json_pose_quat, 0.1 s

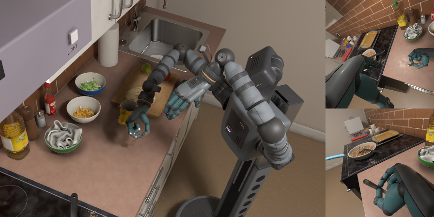R 472 -121 136, -5 77 -63, 100 7 1, 0, tips 17 35 107, 19 54 107, 6 45 62, -10 43 56, -22 42 51. L 382 -20 367, 0 0 -100, -100 0 0, 96, tips 15 12 123, 21 -106 124, 4 -106 125, -13 -107 122, -28 -104 102. Camera 868 664 1116, -38 -63 -68, -90 41 12
{"right": {"position": [0.472, -0.121, 0.136], "rotation": [0.311, -0.614, -0.662, -0.296], "gripper": 0.000, "thumb": [0.017, 0.035, 0.107], "index": [0.019, 0.054, 0.107], "middle": [0.006, 0.045, 0.062], "ring": [-0.010, 0.043, 0.056], "little": [-0.022, 0.042, 0.051]}, "left": {"position": [0.382, -0.020, 0.367], "rotation": [0.001, 0.708, -0.706, -0.001], "gripper": 0.096, "thumb": [0.015, 0.012, 0.123], "index": [0.021, -0.106, 0.124], "middle": [0.004, -0.106, 0.125], "ring": [-0.013, -0.107, 0.122], "little": [-0.028, -0.104, 0.102]}}

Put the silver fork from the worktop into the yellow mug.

{"right": {"position": [0.469, -0.130, 0.170], "rotation": [0.311, -0.618, -0.648, -0.318], "thumb": [0.018, 0.040, 0.104], "index": [0.020, 0.050, 0.105], "ring": [-0.011, 0.043, 0.057]}, "left": {"rotation": [0.001, 0.708, -0.706, 0.000]}}
